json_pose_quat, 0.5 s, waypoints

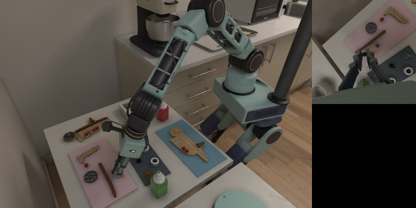R 641 265 90, 38 -4 -92, -12 -99 0, 14. Base. Camera 631 734 703, -21 -77 -60, -96 27 -1
{"arm": {"position": [0.641, 0.265, 0.090], "rotation": [0.010, 0.979, -0.057, 0.194], "gripper": 0.014}, "base": [0.000, 0.000, 0.000]}

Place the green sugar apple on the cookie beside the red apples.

{"arm": {"position": [0.465, 0.196, 0.098], "rotation": [0.068, 0.923, -0.333, 0.179], "gripper": 0.010}}
